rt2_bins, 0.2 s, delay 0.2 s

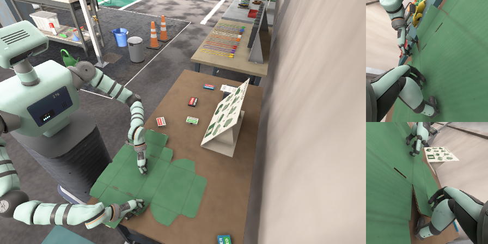R 656 -128 806, 32 12 -94, 39 89 24, 25, tips 14 13 90, 13 65 92, 5 37 62. L 558 71 801, 24 14 -96, -53 85 -1, 25, tips 13 -13 90, 13 -65 91, 5 -36 62. Base. Camera 942 -302 1695, -31 62 -72, 88 48 4

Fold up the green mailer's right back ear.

0 128 136 141 125 128 128 177 128 128 128 128 128 128 128 128 128 128 128 128 128 128 128 171 128 128 128 128 128 129 128 128 128 128 128 128
